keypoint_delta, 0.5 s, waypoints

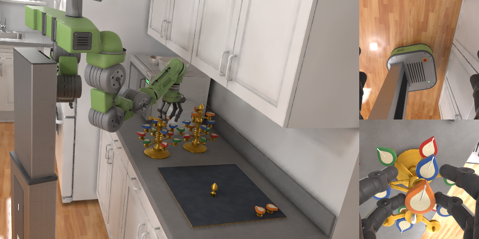R 36 674 1822, -2 100 -1, -75 -2 -67, 46, tips 18 -31 147, 18 31 147, -18 25 146, -18 -23 145. L -569 766 2067, 0 100 0, 92 0 39, 126, tips 18 74 147, 18 -74 147, -18 -74 147, -18 74 147. Base. Camera 893, 4 35 94, 99 -13 0

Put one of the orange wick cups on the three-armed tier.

R501486501498500497498499497t500500500i500500500m500484495r500516495 L501500501 B500500500
